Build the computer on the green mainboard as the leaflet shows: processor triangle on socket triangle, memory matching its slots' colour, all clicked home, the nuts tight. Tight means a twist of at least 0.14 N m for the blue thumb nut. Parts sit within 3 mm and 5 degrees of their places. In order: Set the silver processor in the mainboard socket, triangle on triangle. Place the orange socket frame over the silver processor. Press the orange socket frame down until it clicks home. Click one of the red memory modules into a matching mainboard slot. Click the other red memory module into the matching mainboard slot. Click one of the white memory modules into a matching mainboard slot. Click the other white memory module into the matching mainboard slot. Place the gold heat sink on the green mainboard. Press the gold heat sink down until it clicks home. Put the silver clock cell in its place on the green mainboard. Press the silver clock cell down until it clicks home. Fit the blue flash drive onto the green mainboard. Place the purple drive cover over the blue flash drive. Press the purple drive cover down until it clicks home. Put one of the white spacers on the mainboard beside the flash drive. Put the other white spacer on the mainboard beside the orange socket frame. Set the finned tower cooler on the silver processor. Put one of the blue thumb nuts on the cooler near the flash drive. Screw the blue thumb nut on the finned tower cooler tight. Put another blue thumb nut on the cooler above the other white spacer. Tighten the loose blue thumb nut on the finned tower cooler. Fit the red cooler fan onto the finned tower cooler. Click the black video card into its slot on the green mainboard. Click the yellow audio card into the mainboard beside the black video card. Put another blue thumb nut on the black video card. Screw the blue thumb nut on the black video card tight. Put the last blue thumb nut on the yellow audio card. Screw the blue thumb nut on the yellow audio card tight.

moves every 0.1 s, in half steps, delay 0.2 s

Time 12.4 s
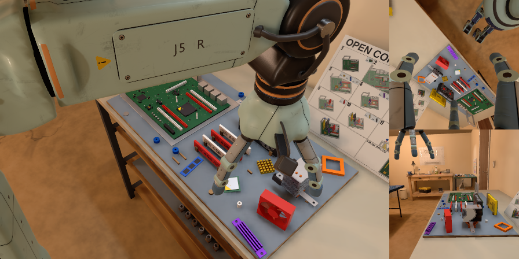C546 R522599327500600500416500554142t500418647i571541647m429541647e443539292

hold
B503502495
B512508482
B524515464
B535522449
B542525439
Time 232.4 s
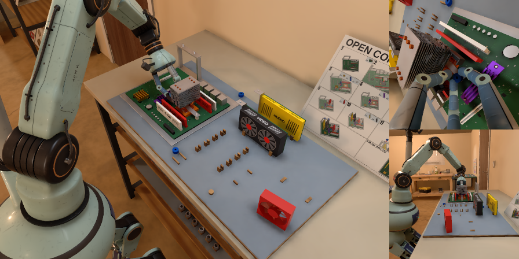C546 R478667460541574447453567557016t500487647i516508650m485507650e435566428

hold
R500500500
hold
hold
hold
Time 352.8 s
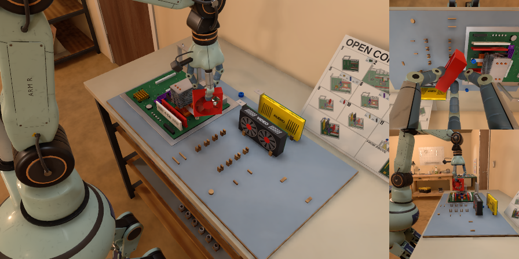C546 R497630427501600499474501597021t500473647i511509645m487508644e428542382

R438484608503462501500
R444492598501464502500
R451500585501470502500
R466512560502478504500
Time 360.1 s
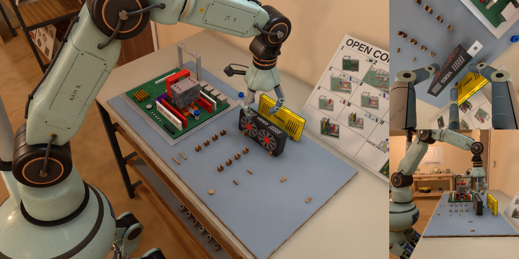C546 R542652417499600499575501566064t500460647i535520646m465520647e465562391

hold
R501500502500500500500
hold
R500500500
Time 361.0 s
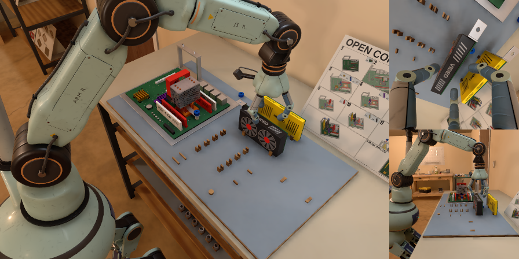C546 R545654415500600500579500562064t500460647i535520646m465520647e466563391

R499528498
R500522500
R500512500
R500506500
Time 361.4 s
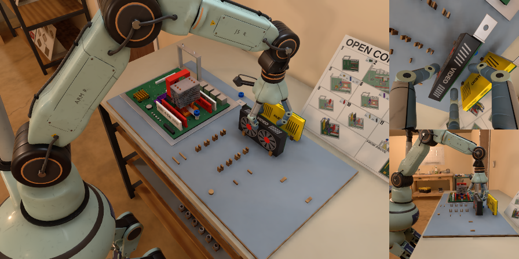C546 R545659414500600500578500562064t500460647i535520646m465520647e468564391

hold
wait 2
Rt500506500i496498500m505497500
hold
Rt500506500i496498500
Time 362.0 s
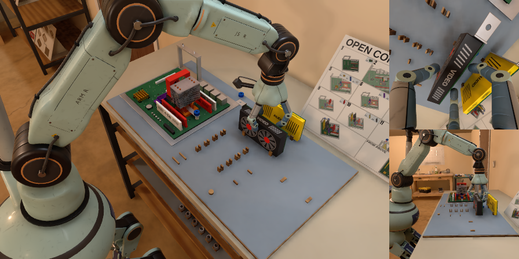C546 R545660414500600500578500562062t500461647i534519646m466520647e468564391

Rt500506500i496498500m505497500
Rt500506500i496498500m505497500
Rt500503500i496498500
Rt500499500i496498501m505497500
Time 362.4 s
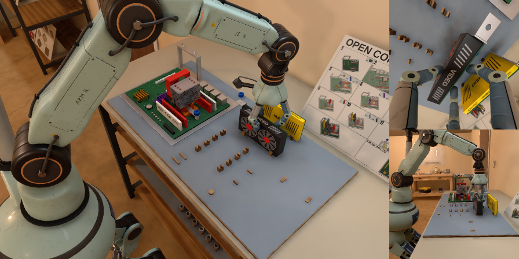C546 R545660414500600500578500562048t500469647i529517646m472516647e468564391

Rm505497500
Ri496497500m505497500
Ri495497500m505497500
Ri495497499m505497499
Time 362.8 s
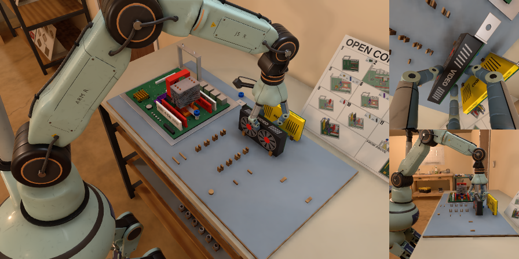C546 R545660414500600500578500562042t500467647i524514647m478513647e468564391

Ri495497499m505496499
Ri498499499m505496499
Ri500499500m505496500
Ri501500500m505496499
Rm506496499
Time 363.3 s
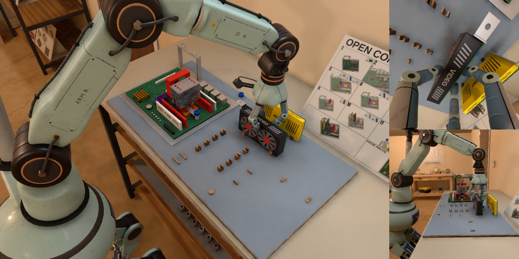C546 R545660414500600500578500562036t500466647i521512647m482511648e468564391

Rm506496499
Rm506495499
Rm506495499
Rm507494498
Rt500502499m507494498
Rm507494498
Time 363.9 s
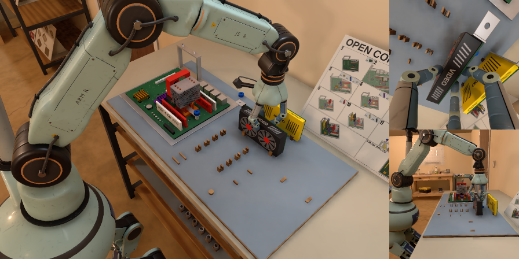C546 R545660414500600500578500562035t500466647i521512647m486510648e468564391

Rm507494498
Rt500502499m507493498
Rm507493498
Ri499499499m504495497
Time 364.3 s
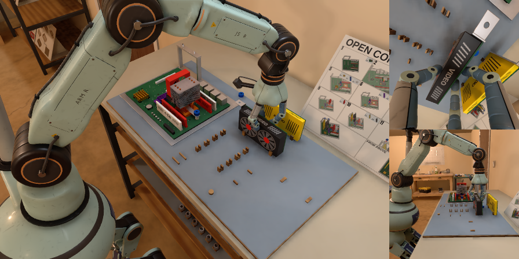C546 R545660414500600500578500562033t500465647i521512647m490509649e468564391

Rt500511497i489494495m514489490
Rt500520493i480488489m523484482
Rt500525490i476486485m527481477
Ri484489490m522481481
Rt500525490i488489492m517481484
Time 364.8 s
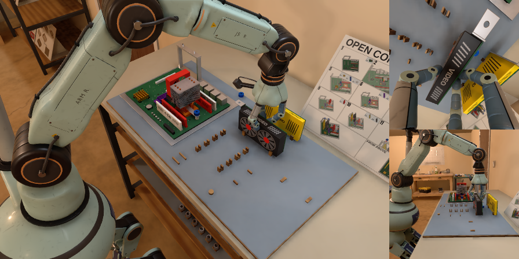C546 R545660414500600500578500562021t500466646i510508642m498508645e468564391

Rt500524491i489489493
Rm516480484
hold
Ri490488492m516479484
R500490500
R500474500
R500458500i491487493m515478484
R498448501
